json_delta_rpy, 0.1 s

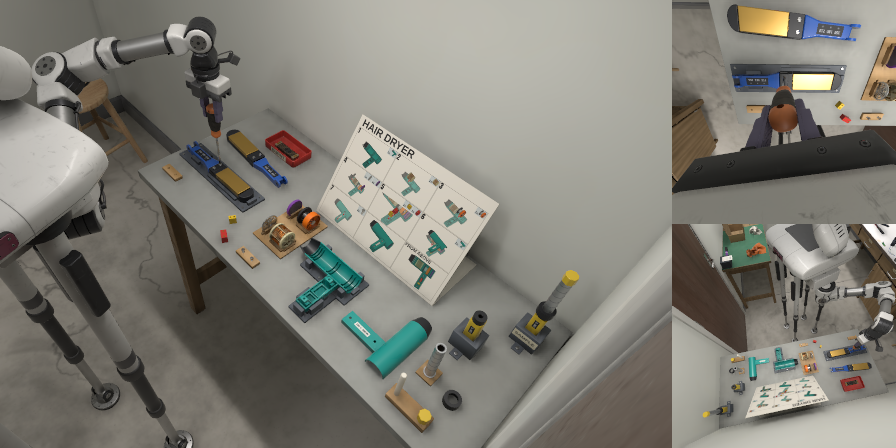R 674 -32 214, 1 0 -100, -6 -100 0, 31. Base. Camera -140 -793 1021, 60 27 -75, 48 -87 7

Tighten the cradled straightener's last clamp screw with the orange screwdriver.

{"arm": {"rotation": {"roll": 0.0, "pitch": 0.0, "yaw": -12.5}, "grip": 0.19}}
